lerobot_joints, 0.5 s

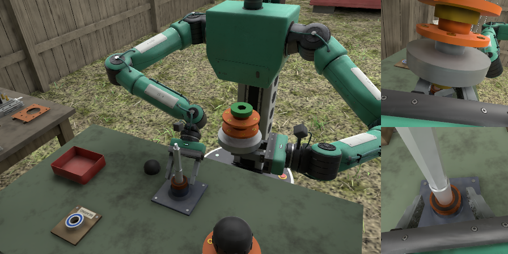R joints 80 21 -102 104 23 -70 -88, 660 10 64, 77 14 -62, 17 -99 -1, 72. L joints 45 51 -41 94 144 -52 105, 637 187 240, 18 -98 0, -98 -18 -1, 35. Torso joints 551. Base. Camera 1201 391 715, -70 -43 -57, -50 87 -4
{"right_j1.pos": 80.3, "right_j2.pos": 21.2, "right_j3.pos": -102.2, "right_j4.pos": 103.7, "right_j5.pos": 23.3, "right_j6.pos": -70.2, "right_j7.pos": -88.4, "right_grip.pos": 65, "left_j1.pos": 45.0, "left_j2.pos": 50.5, "left_j3.pos": -41.0, "left_j4.pos": 94.2, "left_j5.pos": 144.1, "left_j6.pos": -51.8, "left_j7.pos": 104.7, "left_grip.pos": 32, "t1.pos": 550.7, "forward.pos": 0.0, "left.pos": 0.0, "turn_left.pos": 0.0}

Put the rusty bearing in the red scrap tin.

{"right_j1.pos": 80.3, "right_j2.pos": 21.1, "right_j3.pos": -102.2, "right_j4.pos": 103.1, "right_j5.pos": 23.4, "right_j6.pos": -69.7, "right_j7.pos": -88.6, "right_grip.pos": 29, "left_j1.pos": 45.0, "left_j2.pos": 50.5, "left_j3.pos": -40.9, "left_j4.pos": 94.3, "left_j5.pos": 144.2, "left_j6.pos": -51.8, "left_j7.pos": 104.7, "left_grip.pos": 0, "t1.pos": 550.9, "forward.pos": 0.1, "left.pos": 0.0, "turn_left.pos": 0.0}
